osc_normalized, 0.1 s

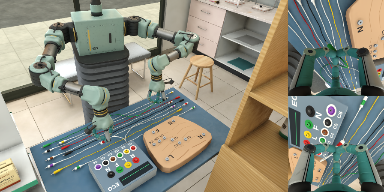R 620 -122 134, 16 3 -99, -98 -11 -16, 1, tips 0 -9 133, 6 4 130, -8 6 133. L 434 227 124, 14 3 -99, 89 44 14, 2, tips 0 10 132, 7 -4 129, -7 -6 132. Base. Camera 1313 -240 929, -73 32 -61, 37 93 4

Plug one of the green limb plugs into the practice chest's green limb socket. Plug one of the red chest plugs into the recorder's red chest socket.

[0.027, 0.076, 0.006, 0.080, -0.023, -0.071, 1.00, 0.000, 0.000, 0.000, 0.000, 0.000, 0.000, 0.000, 0.000, 0.000, 0.094, -0.048, 0.010, -0.057, -0.076, 0.064, 1.00, 0.000, 0.000, 0.000, 0.000, 0.000, 0.000, 0.000, 0.000, 0.000, 0.000, 0.000, 0.000]
